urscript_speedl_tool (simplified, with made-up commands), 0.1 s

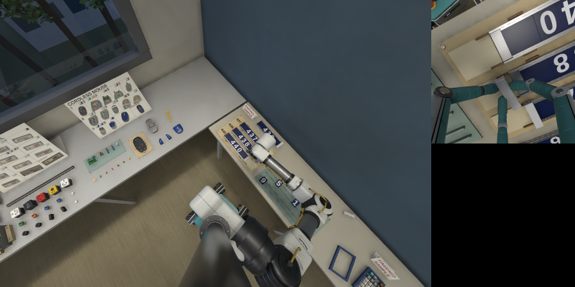R 278 1115 344, 8 100 6, 33 -8 94, 17, tips 0 -14 199, 16 8 200, -11 5 198. Base. Camera 1145, 0 93 36, 100 0 0

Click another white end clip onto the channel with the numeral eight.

speedl(in_tool([0.000, 0.000, 0.000, 0.00, 0.00, 0.00]), a=5)
rq_move(234)
set_thumb([0.000, -0.014, 0.001])
set_index([0.013, 0.025, 0.013])
set_middle([-0.014, -0.006, 0.003])
set_base([0.000, 0.000, 0.00])
